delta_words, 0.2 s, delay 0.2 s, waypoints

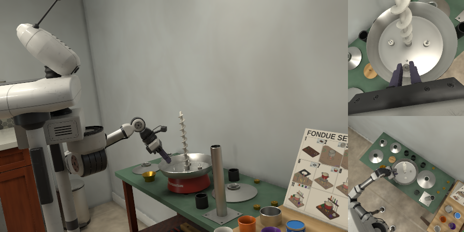R -87 510 1592, 54 84 4, 7 0 -100, 18. Base. Camera 652, -2 19 98, 99 11 0

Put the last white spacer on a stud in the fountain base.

R right 13 down 3 near 1 tipaway 0 close 18 B500500500
